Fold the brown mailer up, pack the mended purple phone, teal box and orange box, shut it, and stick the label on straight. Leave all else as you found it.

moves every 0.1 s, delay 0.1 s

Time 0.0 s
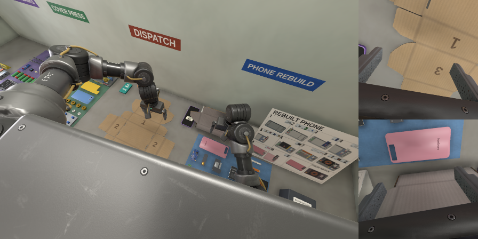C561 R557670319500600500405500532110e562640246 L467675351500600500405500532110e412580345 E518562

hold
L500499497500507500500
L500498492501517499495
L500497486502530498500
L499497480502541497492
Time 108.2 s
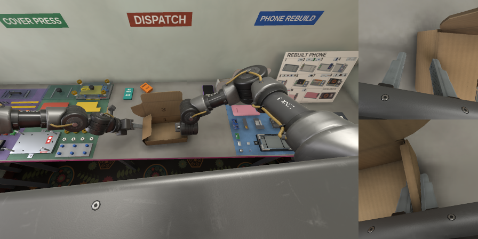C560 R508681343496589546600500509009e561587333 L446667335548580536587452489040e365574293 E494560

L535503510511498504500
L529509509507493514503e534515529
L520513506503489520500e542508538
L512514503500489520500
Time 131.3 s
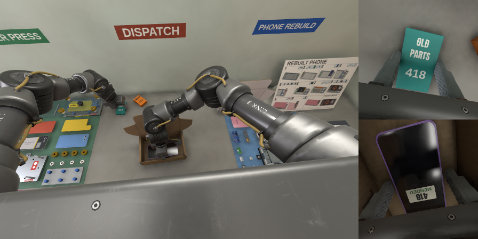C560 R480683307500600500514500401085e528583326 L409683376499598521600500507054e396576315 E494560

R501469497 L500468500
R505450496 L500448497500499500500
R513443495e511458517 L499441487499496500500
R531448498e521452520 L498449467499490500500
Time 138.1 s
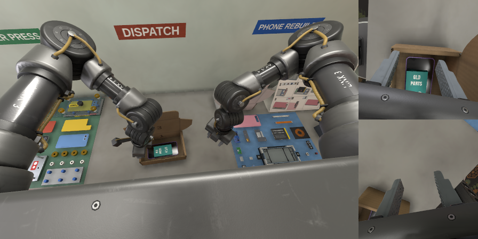C560 R542656310500600500575500433051e589557336 L452657299476597502502498600059e431553328 E494560

L427501488501513504500
L427501491501513504500
L431500505501515504500
L437500522501517504500e418495464
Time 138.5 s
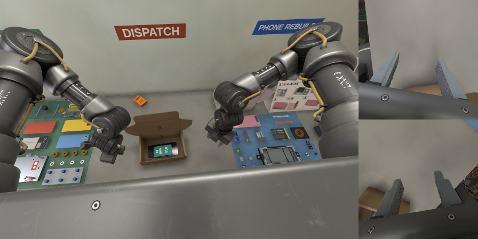C560 R542657310500600500575500433051e589558336 L424659296473596508519498598059e408555324 E494560

L452500544501519505500e433492466
L468499560501519505500e450497470
L485498572502518505500e474500483
L499499573501516504500e497499498
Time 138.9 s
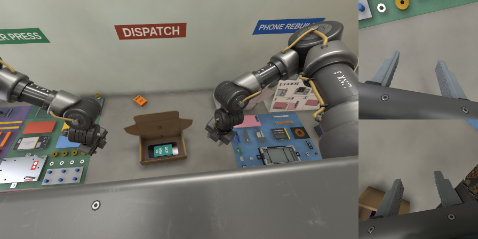C560 R542656311500600500575500433051e590558336 L405658310470594516541498591059e382553312 E494560

L514499572501512503500
L527499570501509502500
L535499567501506501500
L538500565501505501500
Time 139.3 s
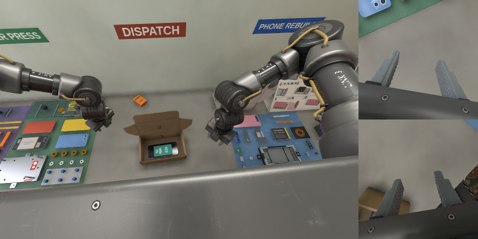C560 R542656310500600500575500433051e589557336 L407657337469592521556500583059e385552314 E494560

L539499565501504501500
L538500564501504501500e552504521
L538501564501504501500
L537505562501504501500
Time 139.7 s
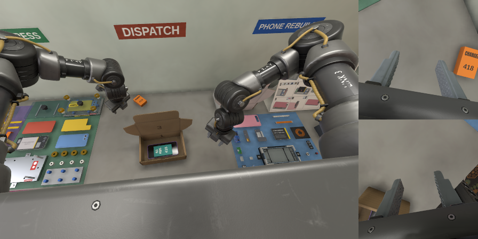C560 R542656310500600500575500433051e589557336 L422658362469592524561500580059e403554322 E494560

L534518555501503500500e557532509
L528531546501502500500e558544503
L520539533e553550496
L515539524e551551490
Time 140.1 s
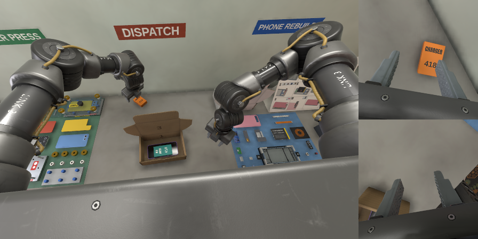C560 R542657310500600500575500433051e589558336 L434664383469592525563501577059e425565326 E494560

L509528512e534537489
L504515504
hold
L500501499
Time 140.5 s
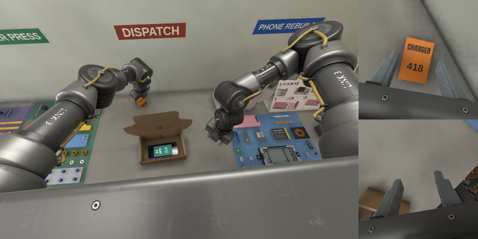C560 R542656310500600500575500433051e589558336 L438674389469592525564500577059e440579323 E494560

hold
hold
L500501499501493495504
L500501499501485490508
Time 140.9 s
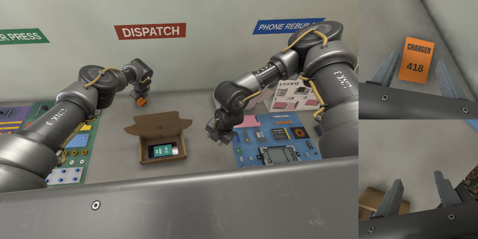C560 R542656310500600500575500433051e589558336 L438675389469591526564500577059e440579323 E494560

L499501498502475484500
L500501498502468480504
L500501498502464478500
L501501498502464477504
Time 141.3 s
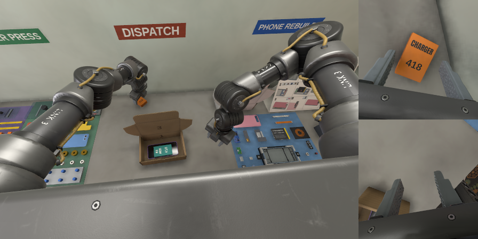C560 R542656310500600500575500433051e589558336 L438675388479596520538489592071e436580323 E494560

L501500498502464477500
L500500499502464477504
L500500500502464477500
L500499501502464477504
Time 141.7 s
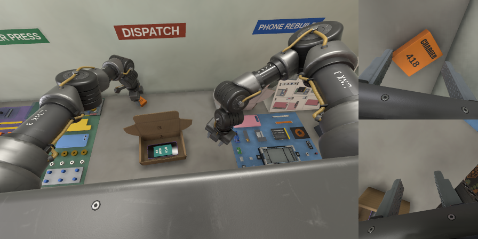C560 R542656310500600500575500433051e589558336 L438675388500598518486483598079e425581322 E494560

L500499501502464477500
L500498501502465477500
L499499501502470481500
L499499501502476485500
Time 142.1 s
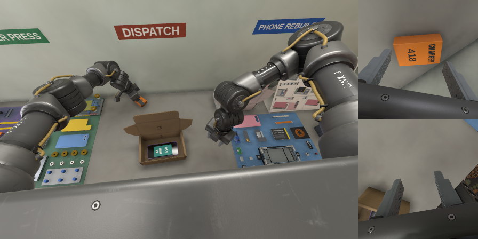C560 R542656310500600500575500433051e589558336 L438675388519595525439492579083e409586317 E494560

L500500500501487491500
L501500500501495496503
hold
hold
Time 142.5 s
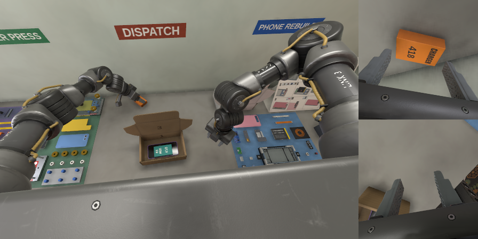C560 R542656311500600500575500433051e589558336 L438675389526591531423500564083e402591312 E494560

hold
hold
hold
L500501500
L500503499
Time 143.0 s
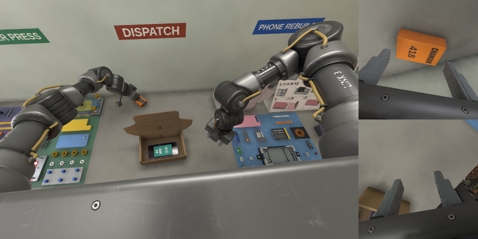C560 R542656310500600500575500433051e589558336 L438675389526591531423500564086e402591312 E494560

L499505499
L499506499
L499507500
L500507500
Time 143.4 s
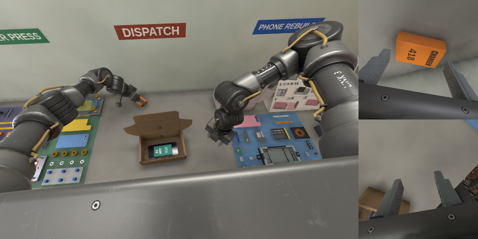C560 R542656310500600500575500433051e589558336 L438676389526591531423500564086e402591312 E494560

L500506500
L500506500
L500506500
L500506500
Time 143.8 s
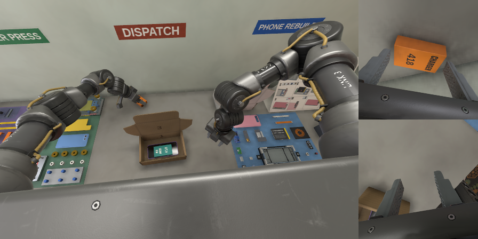C560 R542656310500600500575500433051e589558336 L438679389526591531423500564086e404592312 E494560

L500506500
hold
hold
hold
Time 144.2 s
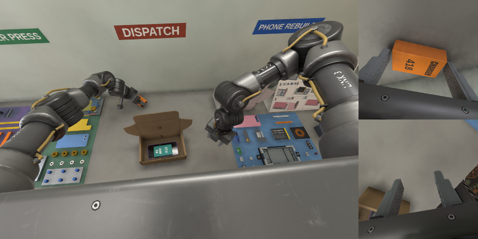C560 R542656310500600500575500433051e589558336 L438681389526591531423500564086e405593312 E494560

L500500499500500500497
L500500500500500500496
hold
L500500500500500500497
hold
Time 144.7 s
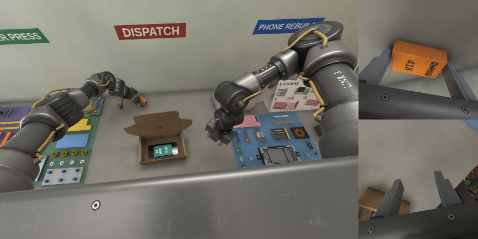C560 R542656310500600500575500433051e589558336 L438681389526591531423500564082e406593312 E494560

L500500499500500500497
hold
L500500500500500500497
hold
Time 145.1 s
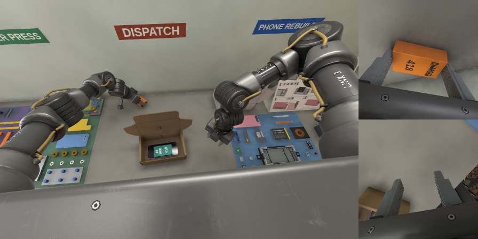C560 R542656310500600500575500433051e589558336 L438681388526591531423500564076e405593312 E494560

hold
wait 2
L500486500
L500469499e480486500
L498449497e469476500
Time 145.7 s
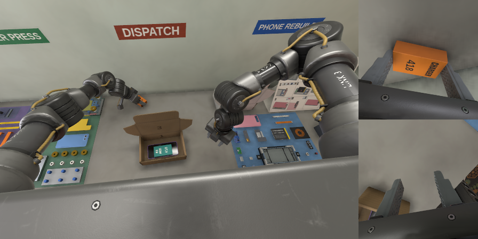C560 R542656310500600500575500433051e589558336 L438681388526591531423500564074e405593312 E494560

L495441489500501500500
L488452471499504500500
L480470453499506500500
L473488439499507500500
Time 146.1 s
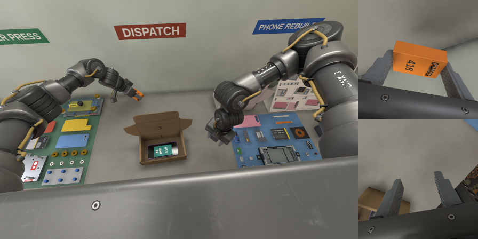C560 R542656310500600500575500433051e589558336 L436661384526591531424500565074e391585309 E494560

L471495435500507499500
L471500433500508499500
L472500432499508499500
L472501433499508500500
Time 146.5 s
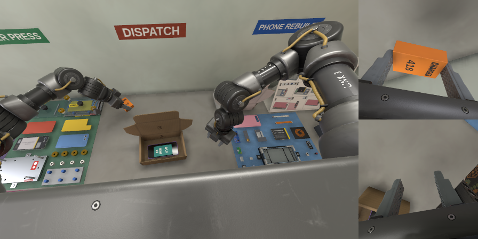C560 R542656310500600500575500433051e589558336 L426657361529591529430499572074e370585292 E494560

L473501433499508500500
L475501433500510500500e464485446
L479500431500511499500e468481447
L490500429499515499500
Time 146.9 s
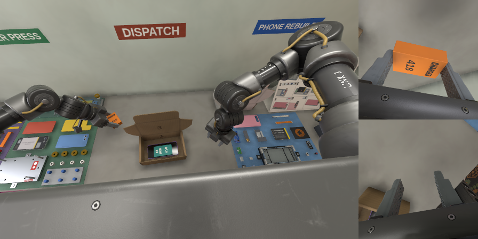C560 R542656310500600500575500433051e589558336 L415657336532591526438499579074e355582272 E494560

L503500428499519499500
L515500429499522500500
L524500433500523500500
L540499452500520500500
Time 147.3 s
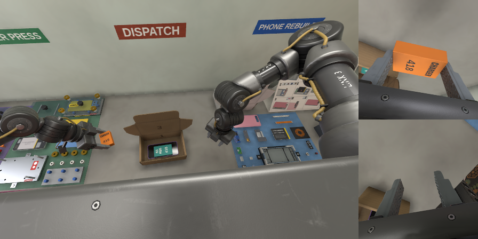C560 R542656311500600500575500433051e589558336 L414657309537591517458500591074e347576256 E494560

L555499471499516500500
L566498493499510500500
L570497505499507500500e538533563
L571497511500506500500e547529568
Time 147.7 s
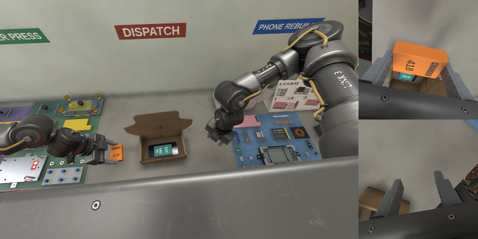C560 R542656311500600500575500433051e589558337 L433657296540591509478500598074e352583263 E494560

L570497512500505500500
L569498512500504500500e560520564
L567500512e562509561
L558501512e555504549
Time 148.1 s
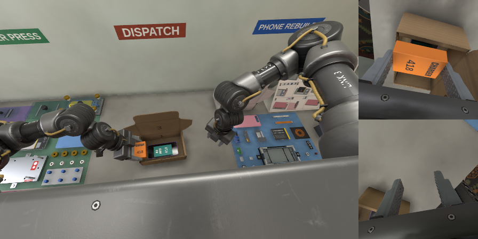C560 R542656310500600500575500433051e589558336 L459656300540591506485500599074e371594288 E494560

L544502510
L525501506
hold
hold
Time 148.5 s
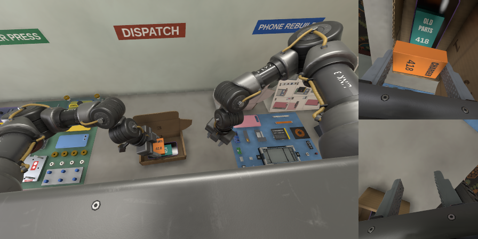C560 R542657310500600500575500433051e589558336 L477657303540591505486500599074e388595302 E494560

hold
hold
L500507504
L499517508
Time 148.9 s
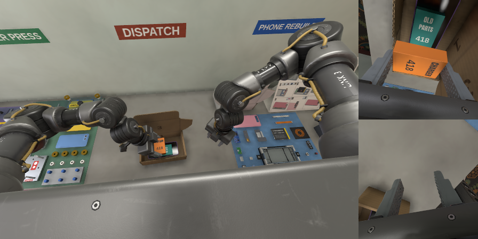C560 R542656311500600500575500433051e589558336 L478657304540591506486500599074e389595302 E494560

L498530508
L498537506
L499535503
L500528501
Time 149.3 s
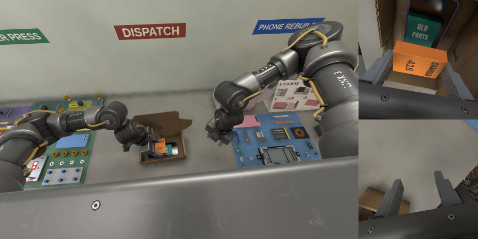C560 R542656310500600500575500433051e589558336 L477667306540591505486501599074e388601298 E494560

L500518500
L500511499501500500510
L500504500
hold
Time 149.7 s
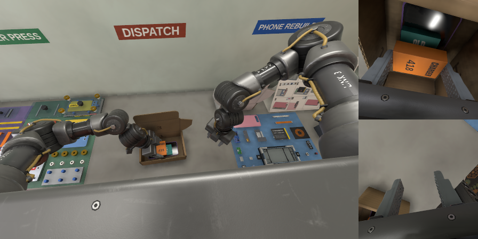C560 R542656310500600500575500433051e589558336 L477675307540591506486500599074e388606293 E494560

hold
L500500500
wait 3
L500485498
R498500500501499500497 L499469496500500500494
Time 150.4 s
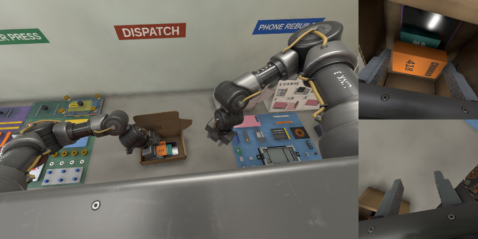C560 R542656310500600500575500433051e589558336 L477675307540591506486500599084e388606293 E494560

R485500500505493499500 L490453493500500498500
R469500499510485498500 L477450489500500495483
R447500499516474497496 L457460486501500491500
R432500499521467496492 L441475485501500488490e425473438
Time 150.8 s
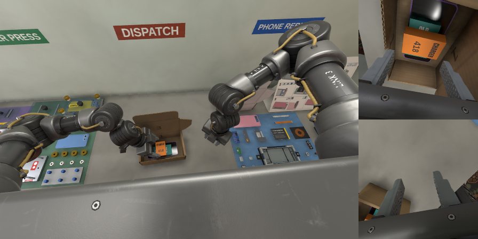C560 R536657310501600506580503440048e578558338 L473661304542590506486500599068e382599295 E494560

R426502502524462495500e368498485 L433487488501500484500e422471417
R431504507525461494500e377495471 L434489496502500481495
R452509516524464492500 L437490508504500477500
R475513522520470492500 L440490522505500475497
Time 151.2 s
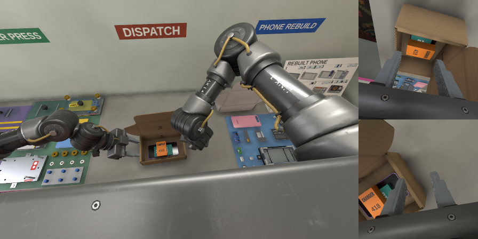C560 R513657312498594534598508485040e535559335 L452653300559581507486501599053e357587269 E494560

R493511519512481494500 L450492539504500478500
R500507512 L463494554502500482500
L484496565499500489500
R500501501 L501498566
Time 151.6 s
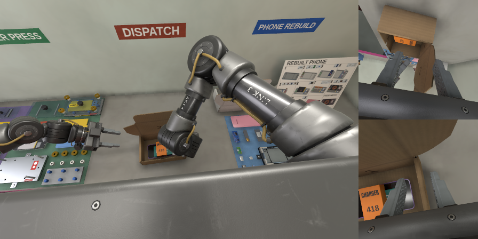C560 R505661318493587549599500514040e522562329 L431650313579561511486500599050e348580256 E494560

L520498550498500499500
L530499528
L526500509
hold
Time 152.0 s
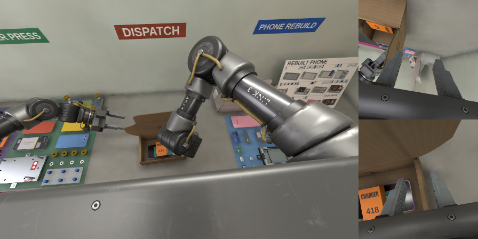C560 R505661318493587549599500514040e522562329 L436649332582557509486504599050e356586271 E494560

hold
hold
hold
hold
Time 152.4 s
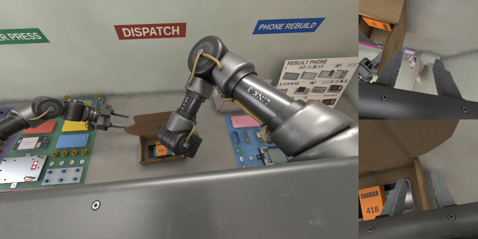C560 R505661318493587549599500514040e523562329 L439649333581557509486503599050e357587272 E494560

hold
R501500500
R501500500 L500500500
hold
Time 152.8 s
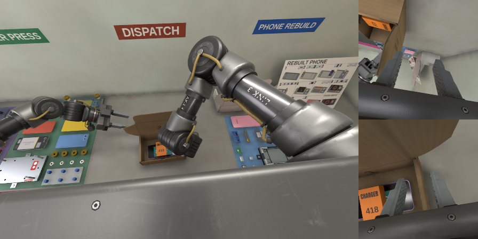C560 R505661318493587549599500514040e522562329 L439649333581557509486503599050e357587272 E494560

hold
hold
R500512500500500500496 L501500500
R500524500500500500488
